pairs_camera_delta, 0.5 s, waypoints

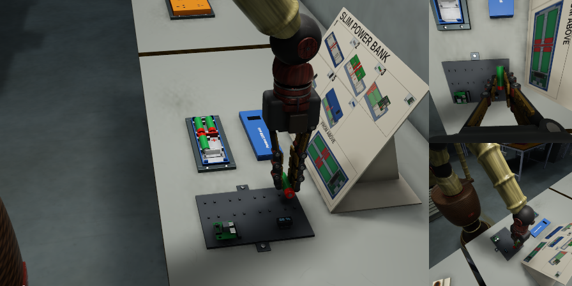R 135 66 1043, 2 84 55, 99 -10 13, 17. Camera 683, 0 -84 -55

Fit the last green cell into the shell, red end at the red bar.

position x=-26 y=-34 z=+23 rotation rx=+0.2 ry=-27.0 rz=-16.9 grip=-7
